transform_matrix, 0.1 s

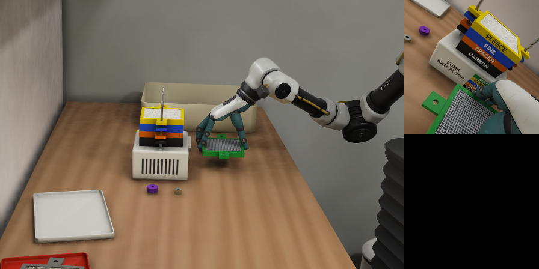R 488 -388 59, 1 3 -100, 98 -18 1, 96, tips 15 -16 122, 21 107 124, 4 106 125, -13 105 122, -28 102 104. Base. Camera 948 1263 623, -23 -93 -30, -97 22 5
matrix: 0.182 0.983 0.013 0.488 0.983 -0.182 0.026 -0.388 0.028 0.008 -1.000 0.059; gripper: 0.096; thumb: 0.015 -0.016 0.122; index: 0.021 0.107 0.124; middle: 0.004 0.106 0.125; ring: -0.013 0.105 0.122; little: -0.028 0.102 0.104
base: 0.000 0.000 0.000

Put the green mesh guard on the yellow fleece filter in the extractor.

matrix: 0.181 0.983 0.012 0.496 0.983 -0.181 0.027 -0.387 0.029 0.007 -1.000 0.111; gripper: 0.092; thumb: 0.015 0.022 0.127; index: 0.020 0.088 0.128; middle: 0.004 0.099 0.125; ring: -0.013 0.100 0.123
